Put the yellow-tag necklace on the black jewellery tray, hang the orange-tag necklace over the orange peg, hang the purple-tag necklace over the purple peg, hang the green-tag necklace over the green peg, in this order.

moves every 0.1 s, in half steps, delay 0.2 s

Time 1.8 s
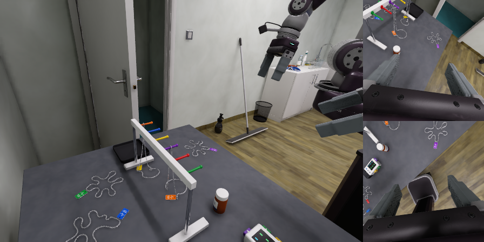C526 R578532420473596488496511599094e641431406 L580538347442562552554482582094e639438316

hold
B500497500
B501490501
R501500502 B502480503
L498500507 B504471504
B505461505
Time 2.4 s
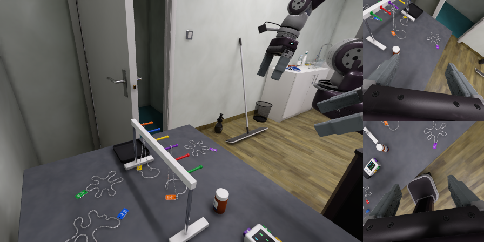C526 R577532422473596489495511599094e639431410 L579538349442562552554482582094e638438320

B505453506
R497500505 B506446507
B507441508
B508437509
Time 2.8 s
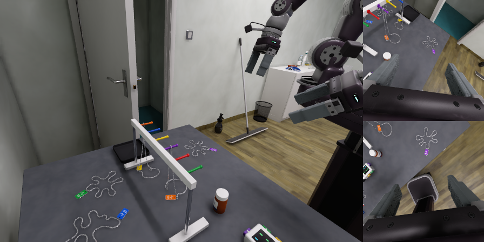C526 R568532440473596488493511599094e631431428 L571538367441562551553482583094e631438339

B508434509
B508434509
B508434509
B507434508
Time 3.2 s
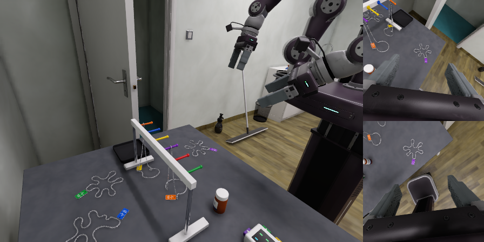C526 R555532465474596487491511599094e618431453 L560538392439563549550482585094e621438364

B507438508
B507443508
B506450507
B505456506
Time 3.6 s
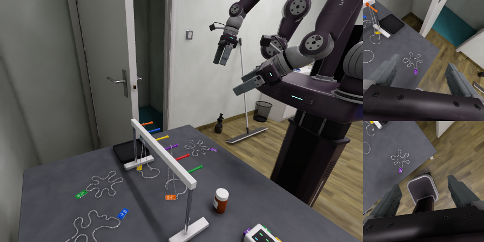C526 R542532488474596486488511599094e606431477 L549538415438563547548482586094e611438388

B504464505
B503474503
B502484502
hold
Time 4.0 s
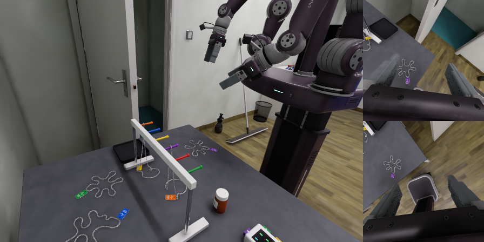C526 R534532501474596486487511598094e598431491 L542538428438563547547482587094e604438403

hold
hold
hold
hold
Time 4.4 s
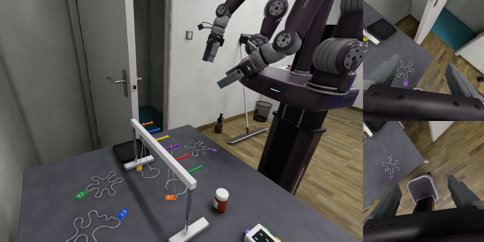C526 R534532501474596486486511598094e597431493 L542538428437562547547482587094e604438404

hold
hold
hold
L501498497
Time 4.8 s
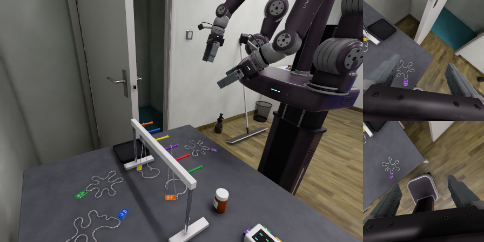C526 R534532502474596486487511598094e597431493 L542538429437563547547482587094e604438404

hold
R499500498
R492502488499494504500
R484506471500486506495
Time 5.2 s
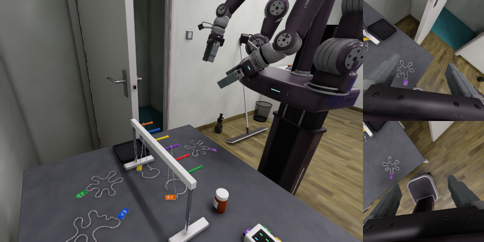C526 R534532501474596486486511598094e597431493 L542538429437562547547482587094e604438404

R474510452499478511500
R465512438499470515495
R461512433499468517500
R460512429498466520497
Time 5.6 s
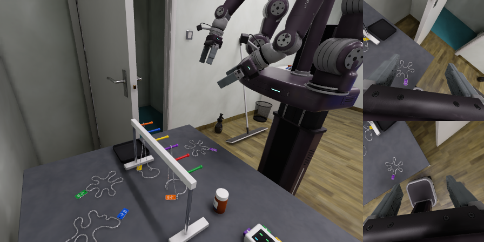C526 R528534492470594481470509595086e593431494 L542538429437563547547482587094e604438404

R462512428498466520500e462510500
R462512428497466518496e455508496
R462512428495466518500e456514493
R462512428496466520497
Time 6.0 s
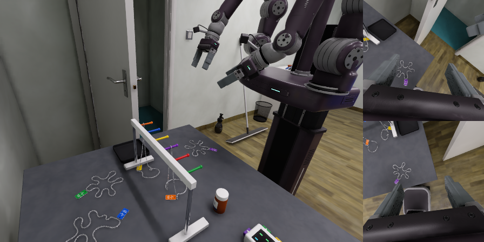C526 R519538477464589473446504584079e584433494 L542538429437562547547482587094e604438404

R463510430498466520500
R463510430497466518496e457524484
R462512428497466518500e454524481 Le496500499
R462512428498468520497
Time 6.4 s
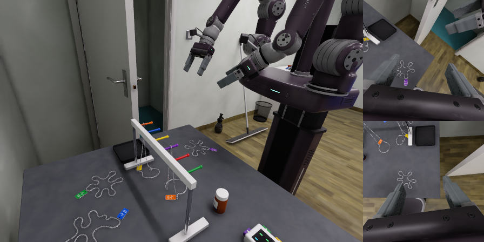C526 R511541461461584463427496568072e575438491 L542538429437563547547482587094e605439404

R463512430496466520500e460530479
R465510431497466518497
R465512429497466518500
R465512429497466518496
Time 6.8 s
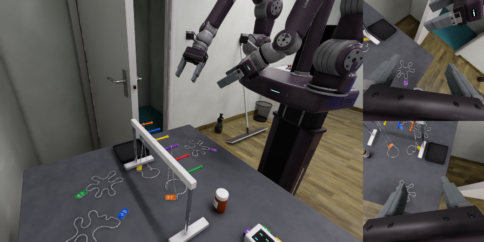C526 R502545445461579452413486547066e565444486 L542538429437563547547482587094e604438404

R465512431498468520500
R465512431498468520497
R467512431497466518500
R467512429497466518496
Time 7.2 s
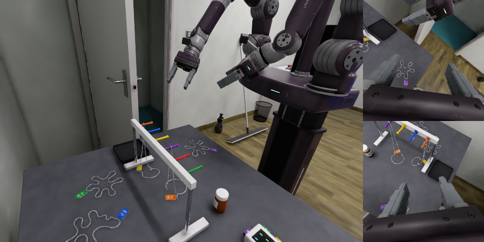C526 R494548430464574442407474525059e556452480 L542538429437563547547482587094e604438404

R465512431497468518500
R465514431497466518497
R468512433498466520500
R469512436497468518500
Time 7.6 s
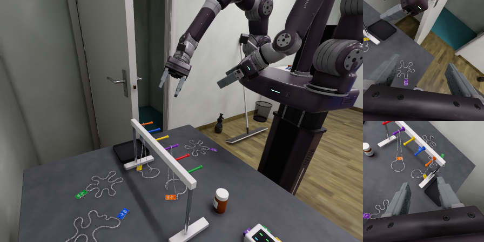C526 R486551414472569434407463500052e546461473 L542538429437563547547482587094e604438404

R475508447498476513500
R485506465497484511500
R494500483498492507500
R499498496
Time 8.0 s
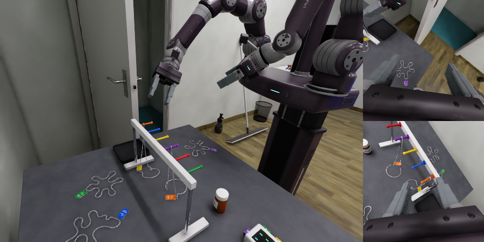C526 R480554403478566428413453483052e539469468 L541538429437563547547482587094e604438404

hold
hold
hold
hold
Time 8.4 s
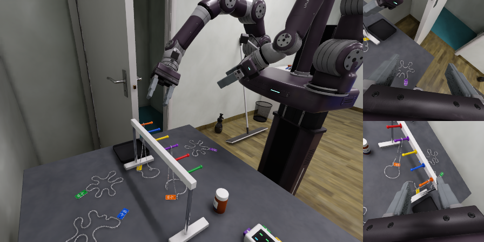C526 R480554402478566428414452483052e539470468 L542538429437563547547482587094e604438404

R503498501
R503496501
R503496501
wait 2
R499508492501500502478
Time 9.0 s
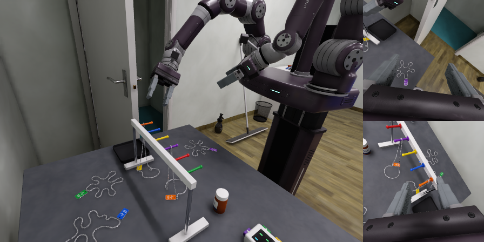C526 R480554402478566428414452483052e539470468 L542538429437562547547482587094e604438404

R496522480501500502460
R493538466501500504460
R490548455500502506490
R485552454500502506500
R483544459
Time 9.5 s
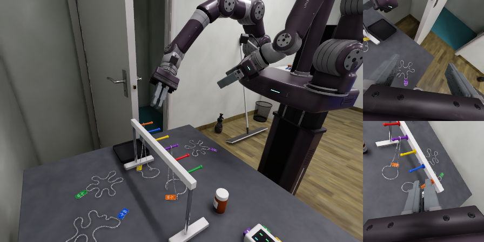C526 R478560396477566428415451483009e536478463 L542538429437563547547482587094e604438404

R480526471
R482512483501502502500
R489504493
hold
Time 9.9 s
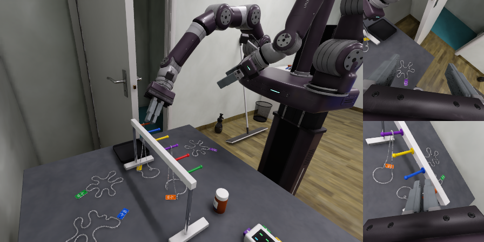C526 R474569388475566429415449483009e533486458 L542538428437563547547482587094e604438404

hold
hold
hold
R498498501
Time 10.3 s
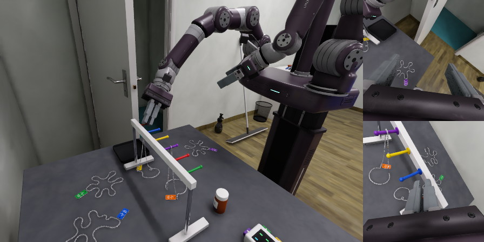C526 R473569388474566429416449483009e533487458 L542538429437562547547482587094e604438404

R496500499
R497502503
R498502507
R498502507
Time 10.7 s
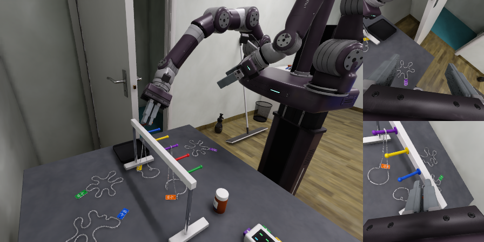C526 R472570388474566429416449483009e532487458 L542538429437562547547482587094e604438404

R498502507
R498502507
R503498501
hold
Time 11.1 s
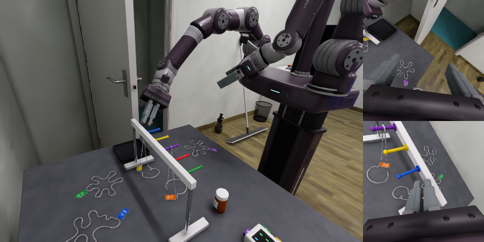C526 R472570389474566429416449483009e532488458 L542538428437562547547482587094e604438404

hold
hold
hold
hold
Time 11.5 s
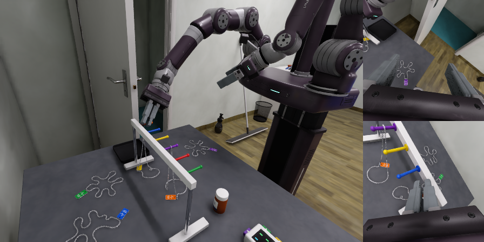C526 R472570389474566429416449483009e532488458 L542538429437562547547482587094e604438404

R500498500500500500503
R500498500500500500503
R503498501500500500495
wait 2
R503498501500500500497
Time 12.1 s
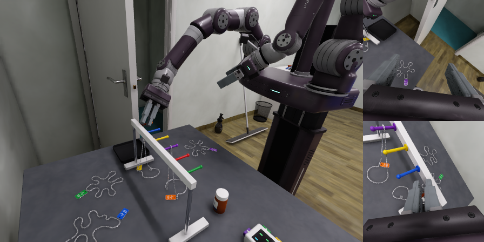C526 R471570389474566429416449483003e532488458 L542538429437562547547482587094e604438404

hold
R503498501500500500504
hold
R503496501
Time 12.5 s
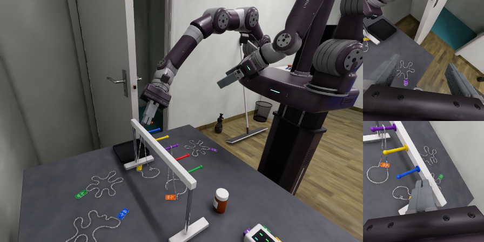C526 R472570389474566429416449483003e532488458 L542538429437562547547482587094e604438404

R503492503
R505490503
R506488504
R506488504
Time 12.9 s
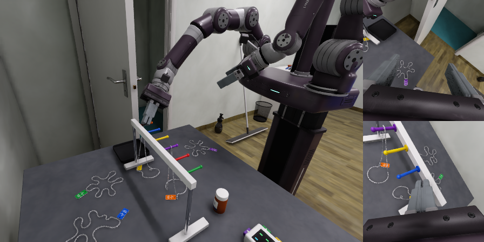C526 R472569389474566429416449483003e532487458 L542538429437562547547482587094e604438404

R505488503
R505486503
R506486504
R506484504
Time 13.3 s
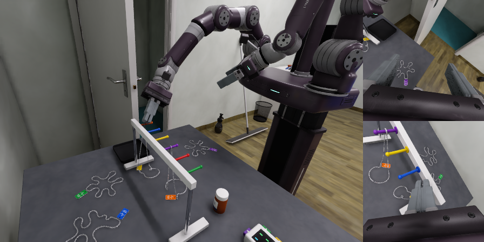C526 R473567389474566429416449483003e533485459 L542538429437562547547482587094e604438404

R508484504
R508482504
R506484506
R506486506
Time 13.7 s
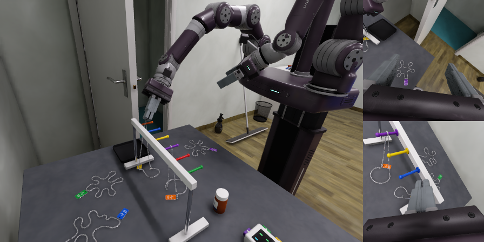C526 R474565390474566429416449483003e534482459 L542538429437562547547482587094e604438404

R508488504
R505492503
hold
hold
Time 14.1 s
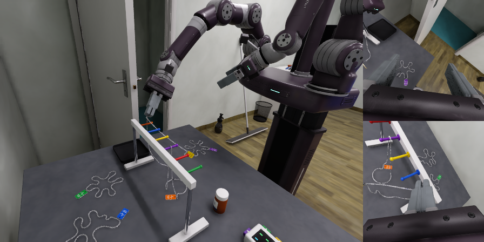C526 R474562391474566429416449483003e535480460 L542538429437562547547482587094e604438404

hold
hold
hold
hold
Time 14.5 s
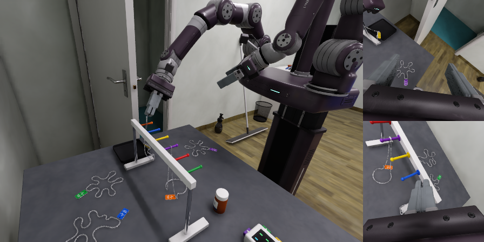C526 R474562391474566429416449483003e535480460 L542538429437563547547482587094e604438404

hold
hold
hold
hold
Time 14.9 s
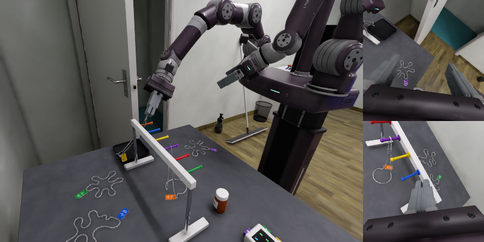C526 R474562391474566429416449483003e535480460 L542538429437562547547482587094e604438404

hold
hold
hold
hold
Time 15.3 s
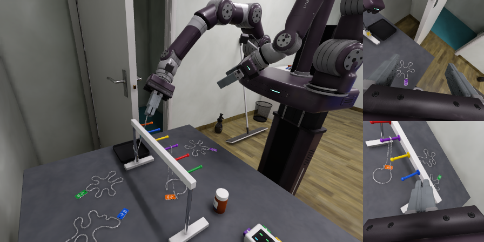C526 R474562391474566429416449483003e535480460 L542538429437562547547482587094e604438404

hold
hold
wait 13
R503496501
R505494503
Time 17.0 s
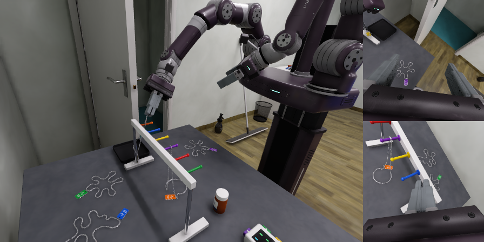C526 R474562391474566429416449483003e535480460 L542538429437562547547482587094e604438404

R508490506
R508490506
R506488506
R506490506
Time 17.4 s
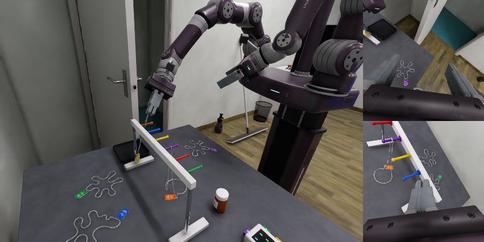C526 R475561391474566429416449483003e536478461 L542538429437562547547482587094e604438404

R506490506
R508490506
R508490506
R508490506
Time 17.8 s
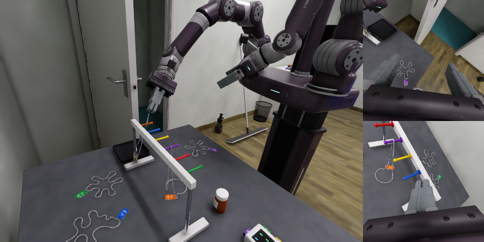C526 R477559393474566429416449483003e537476462 L542538429437562547547482587094e604438404

R506488506
R506490506
R508490506
R508490506
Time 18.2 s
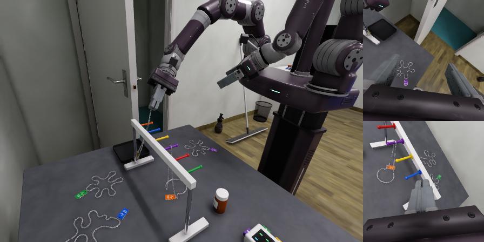C526 R478557394474566429416449483003e538474463 L542538429437562547547482587094e604438404

R508490506
R508490506
R506490506
R506490506
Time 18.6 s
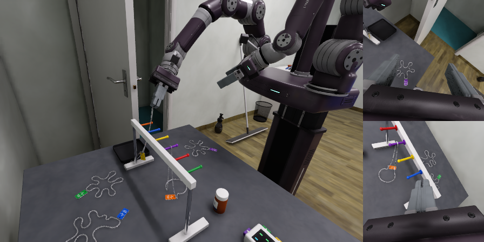C526 R479555395474566429416449483003e539472463 L542538429437562547547482587094e604438404

R508490506
R508490506
R506490506
R506490506
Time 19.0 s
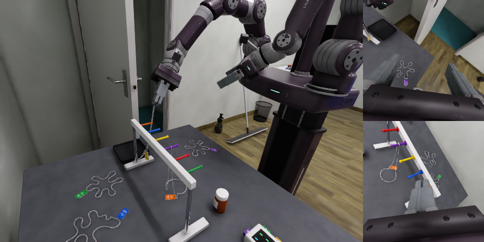C526 R480553396474566429416449483003e540470464 L542538429437562547547482587094e604438404

R506488506
R508490506
R508492506
R508490506
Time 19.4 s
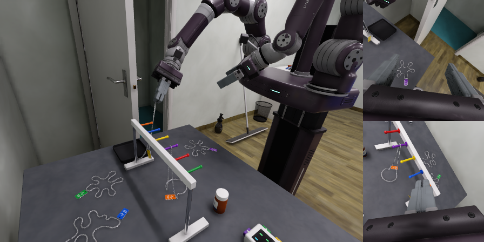C526 R481551397474566429416449483003e541468465 L542538429437562547547482587094e604438404

R506490506
R506490506
R508490506
R508490506
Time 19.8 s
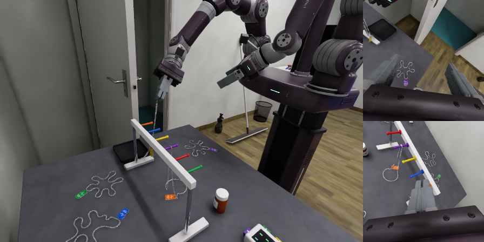C526 R482550398474566429416449483003e543467466 L542538429437562547547482587094e604438404

R506490506
R506490506
R506490506
hold
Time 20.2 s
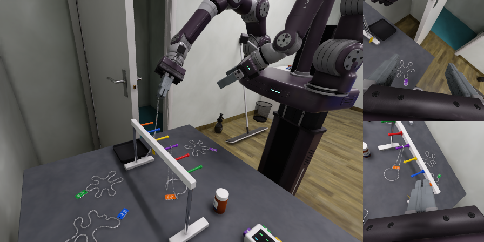C526 R484548399474566429416449483003e544465467 L542538429437562547547482587094e604438404

hold
R502498499
hold
hold
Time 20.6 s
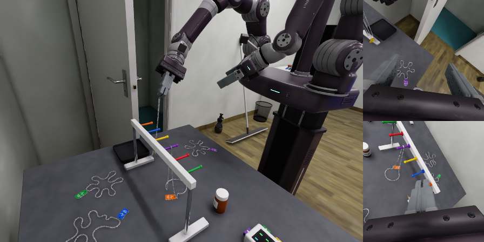C526 R484547400474566429416449483003e544464468 L542538429437563547547482587094e604438404

hold
hold
R503498501
hold
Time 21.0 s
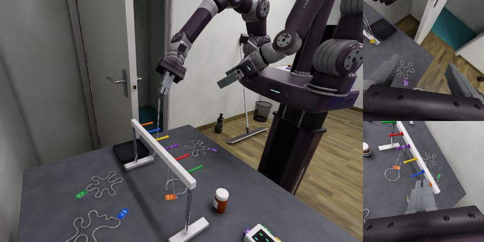C526 R484547400474566429416449483003e544464467 L542538429437563547547482587094e604438404

hold
hold
hold
hold
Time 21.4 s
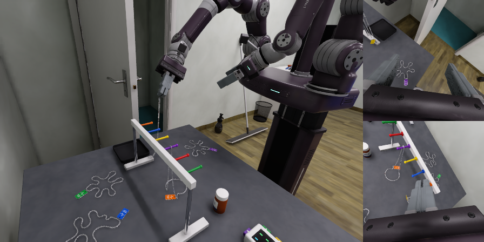C526 R484547400474566429416449483003e544464467 L542538429437563547547482587094e604438404

hold
hold
hold
hold
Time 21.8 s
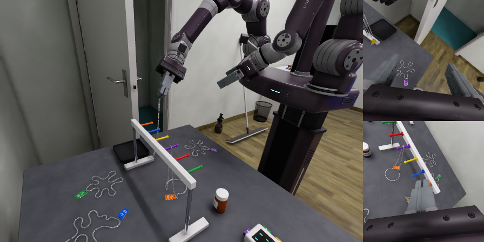C526 R484547400474566429416449483003e544464467 L542538429437563547547482587094e604438404

hold
hold
hold
hold
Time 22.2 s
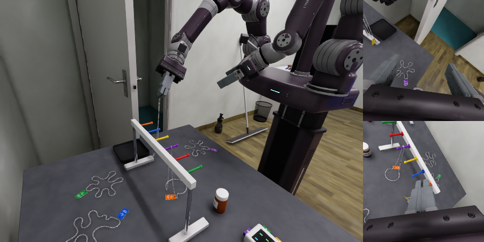C526 R484547400474566429416449483003e544464467 L542538429437563547547482587094e604438404

hold
hold
hold
hold
